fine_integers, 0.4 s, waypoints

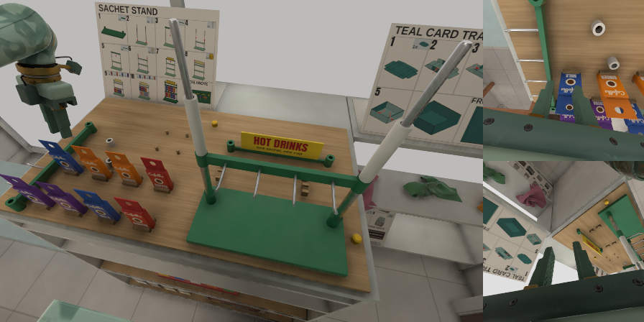R 444 -405 373, 27 31 -91, -84 53 -7, 30. L 456 532 115, -31 8 -95, -23 -97 -1, 30. Base. Head 12 50. Camera 155 16 475, 63 13 -77, 21 -98 0
44397,-40534,37259,-13355,23822,1980,2982,45578,53212,11495,-30341,3510,4933,2972,0,0,0,2089,8710

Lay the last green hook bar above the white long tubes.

44387,-40541,37251,-13357,23844,2007,2982,45269,57224,7742,-30588,-29,5825,2972,18,1,0,2084,8709
